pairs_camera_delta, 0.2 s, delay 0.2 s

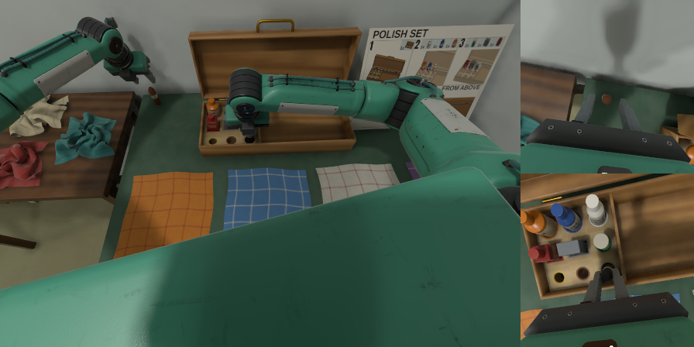R -34 -130 680, -2 22 98, 100 -4 2, 21. L -390 -316 746, -2 5 100, 100 -5 2, 45. Base. Head -15 62. Camera 1408, 0 -47 -89

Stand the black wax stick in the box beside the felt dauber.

R: position x=+1 y=+5 z=+10 rotation rx=-0.1 ry=+0.2 rz=-0.1 grip=-20 | L: position x=+0 y=+0 z=+0 rotation rx=+0.0 ry=-0.1 rz=+0.0 | base forward=+0 left=+0 turn_left=+0.0
